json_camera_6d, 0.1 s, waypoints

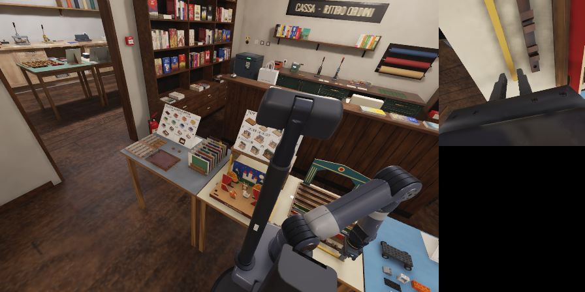R 637 570 951, -7 82 57, 52 -45 72, 24. Base. Camera 972, 9 -81 -58
{"arm": {"position": [0.637, 0.570, 0.951], "rotation": [-0.849, -0.352, 0.395, 0.524, -0.455, 0.720], "gripper": 0.024}, "base": [0.000, 0.000, 0.000]}

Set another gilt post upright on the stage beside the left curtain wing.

{"arm": {"position": [0.625, 0.551, 0.948], "rotation": [-0.852, -0.293, 0.435, 0.524, -0.452, 0.722], "gripper": 0.024}, "base": [0.000, 0.000, 0.000]}
